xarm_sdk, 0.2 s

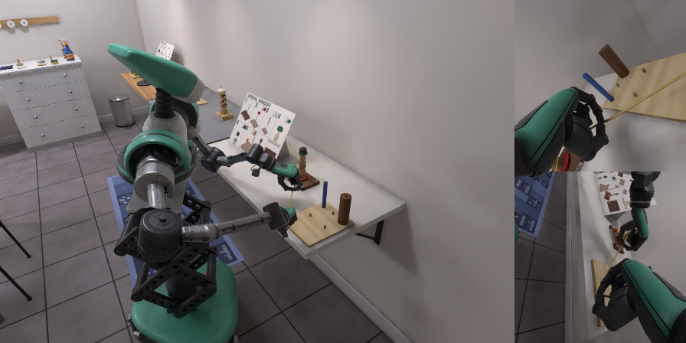R 440 -245 58, 30 9 -95, 9 99 13, 0, tips 18 41 107, 19 54 109, 7 45 63, -10 43 56, -22 42 51. L 510 -22 73, 31 -4 -95, -90 30 -31, 0, tips 18 -39 107, 21 -52 108, 7 -43 69, -10 -40 61, -21 -40 56. Base. Camera 299 -1115 840, 5 85 -52, 100 -8 -4
right.set_servo_cartesian([440.3, -245.1, 57.5, 172.3, 17.0, 172.3])
right.set_gripper_position(0)
right.move_thumb(18.3, 40.7, 106.9)
right.move_index(18.7, 53.7, 109.2)
right.move_middle(6.7, 44.6, 62.8)
right.move_ring(-10.1, 43.3, 55.8)
right.move_little(-21.7, 41.8, 50.8)
left.set_servo_cartesian([509.6, -21.8, 72.6, -161.9, 3.5, -107.4])
left.set_gripper_position(0)
left.move_thumb(17.6, -38.6, 106.5)
left.move_index(21.0, -51.6, 108.2)
left.move_middle(6.6, -43.3, 69.4)
left.move_ring(-9.7, -40.2, 61.5)
left.move_little(-20.8, -39.6, 55.9)
base.move(0.0, 0.0, 0.0)

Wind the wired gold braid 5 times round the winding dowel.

right.set_servo_cartesian([440.0, -246.1, 57.2, 172.3, 17.0, 172.3])
right.move_thumb(18.6, 51.9, 99.2)
right.move_index(21.4, 41.2, 100.7)
right.move_ring(-10.1, 42.9, 55.7)
right.move_little(-21.0, 41.0, 51.5)
left.set_servo_cartesian([508.3, -24.9, 72.8, -161.9, 3.5, -107.6])
left.set_gripper_position(3)
left.move_thumb(18.4, -47.4, 101.5)
left.move_index(21.1, -43.2, 102.2)
left.move_middle(6.6, -43.3, 66.4)
left.move_ring(-9.7, -40.2, 58.5)
left.move_little(-20.8, -39.6, 53.9)
base.move(0.0, -0.1, 0.0)
